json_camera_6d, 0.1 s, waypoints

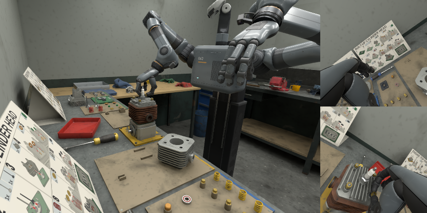R -71 -47 829, -4 95 31, -95 5 -30, 0, tips 17 35 107, 25 56 108, 6 44 68, -13 40 60. L 197 -74 442, -3 96 29, 77 -16 62, 96, tips 17 13 122, 29 -106 123, 6 -107 125, -18 -107 121. Base. Camera 379, 4 -95 -29
{"right": {"position": [-0.071, -0.047, 0.829], "rotation": [0.298, 0.305, -0.904, -0.954, 0.052, -0.297], "gripper": 0.000, "thumb": [0.017, 0.035, 0.107], "index": [0.025, 0.056, 0.108], "middle": [0.006, 0.044, 0.068], "ring": [-0.013, 0.040, 0.060]}, "left": {"position": [0.197, -0.074, 0.442], "rotation": [-0.639, -0.246, 0.729, 0.769, -0.163, 0.618], "gripper": 0.096, "thumb": [0.017, 0.013, 0.122], "index": [0.029, -0.106, 0.123], "middle": [0.006, -0.107, 0.125], "ring": [-0.018, -0.107, 0.121]}, "base": [0.000, 0.000, 0.000]}

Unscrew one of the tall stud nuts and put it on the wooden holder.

{"right": {"position": [-0.073, -0.046, 0.827], "rotation": [0.644, 0.256, -0.721, -0.764, 0.160, -0.625], "gripper": 0.000, "thumb": [0.018, 0.041, 0.105], "index": [0.024, 0.050, 0.105], "middle": [0.006, 0.045, 0.064], "ring": [-0.013, 0.041, 0.058]}, "left": {"position": [0.198, -0.073, 0.441], "rotation": [-0.639, -0.246, 0.728, 0.768, -0.162, 0.619], "gripper": 0.096, "thumb": [0.017, 0.013, 0.122], "index": [0.029, -0.106, 0.123], "middle": [0.006, -0.107, 0.125], "ring": [-0.018, -0.107, 0.121]}, "base": [0.000, 0.000, 0.000]}
